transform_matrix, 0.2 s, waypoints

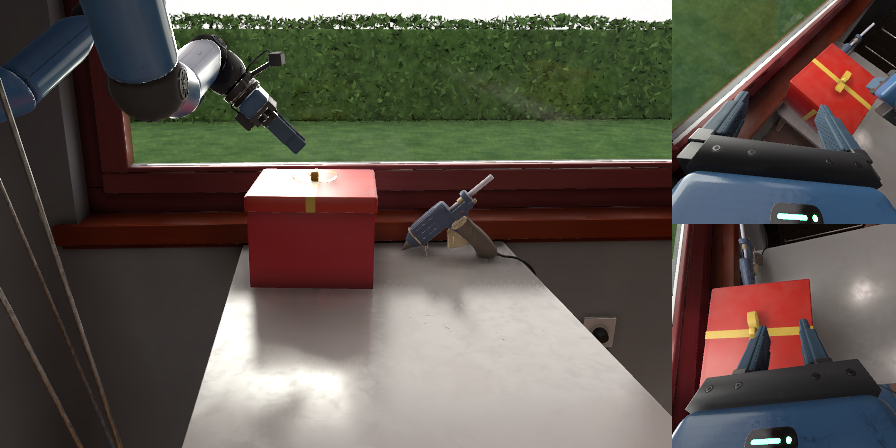R 555 33 278, 55 -44 -71, -63 -78 0, 42. L 478 289 352, 76 -12 -64, -16 -99 0, 94. Camera -163 -833 466, 66 69 -30, 73 -69 0
right matrix: 0.551 -0.626 0.551 0.555 -0.444 -0.780 -0.441 0.033 0.706 -0.002 -0.708 0.278; gripper: 0.042
left matrix: 0.632 -0.161 0.758 0.478 -0.103 -0.987 -0.124 0.289 0.768 0.001 -0.641 0.352; gripper: 0.094

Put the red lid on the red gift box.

right matrix: 0.543 -0.632 0.553 0.524 -0.446 -0.775 -0.449 0.013 0.712 -0.003 -0.702 0.288
left matrix: 0.633 -0.160 0.758 0.478 -0.103 -0.987 -0.123 0.289 0.768 0.000 -0.641 0.352
